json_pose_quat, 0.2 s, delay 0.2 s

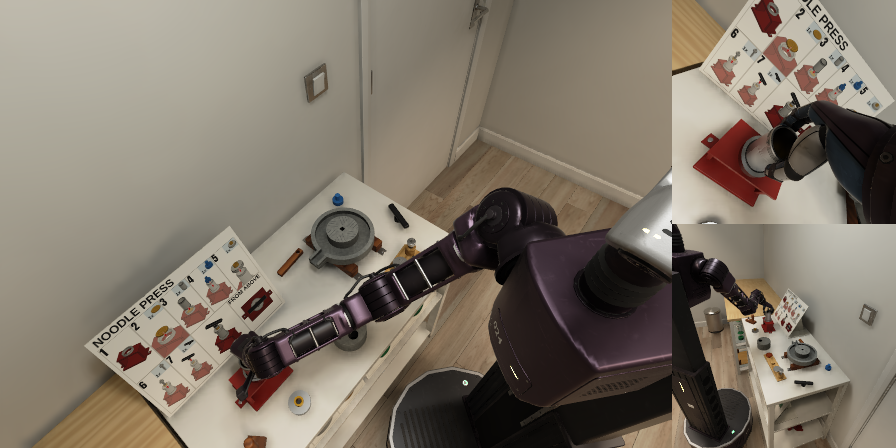R 592 -172 148, 0 0 -100, 67 -74 0, 47, tips 11 9 104, 21 68 105, 6 68 105, -8 33 50, -18 33 45. Base. Camera 371 169 1097, -4 -59 -80, -99 15 -7
{"arm": {"position": [0.592, -0.172, 0.148], "rotation": [0.001, -0.933, -0.359, -0.001], "gripper": 0.047, "thumb": [0.011, 0.009, 0.104], "index": [0.021, 0.068, 0.105], "middle": [0.006, 0.068, 0.105], "ring": [-0.008, 0.033, 0.050], "little": [-0.018, 0.033, 0.045]}, "base": [0.000, 0.000, 0.000]}

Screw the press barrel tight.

{"arm": {"rotation": [0.002, -0.735, -0.678, 0.000], "gripper": 0.057, "thumb": [0.013, 0.004, 0.104], "index": [0.020, 0.074, 0.105], "middle": [0.006, 0.075, 0.105], "ring": [-0.008, 0.034, 0.054], "little": [-0.018, 0.033, 0.048]}}
